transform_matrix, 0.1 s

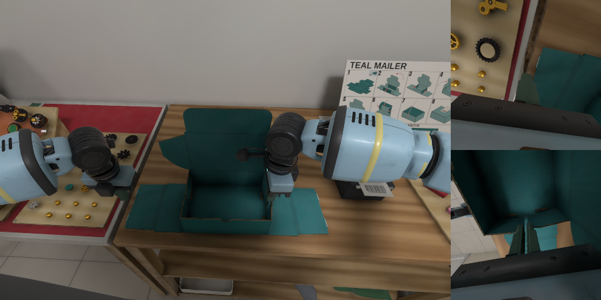R 485 -59 875, -2 0 -100, 99 15 -2, 6. L 441 349 836, 6 3 -100, 13 -99 -2, 0. Base. Head 9 46. Camera 171 13 1357, 69 11 -72, 16 -99 0
right matrix: -0.146 0.989 -0.021 0.485 0.989 0.146 -0.004 -0.059 -0.001 -0.022 -1.000 0.875; gripper: 0.006
left matrix: 0.989 0.135 0.056 0.441 0.133 -0.991 0.028 0.349 0.059 -0.020 -0.998 0.836; gripper: 0.000
base: 0.000 0.000 0.000
head: 0.157 0.805

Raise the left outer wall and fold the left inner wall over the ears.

right matrix: -0.143 0.989 -0.035 0.483 0.990 0.143 -0.004 -0.060 0.001 -0.035 -0.999 0.864; gripper: 0.008
left matrix: 0.990 0.133 0.044 0.442 0.132 -0.991 0.028 0.351 0.047 -0.022 -0.999 0.834
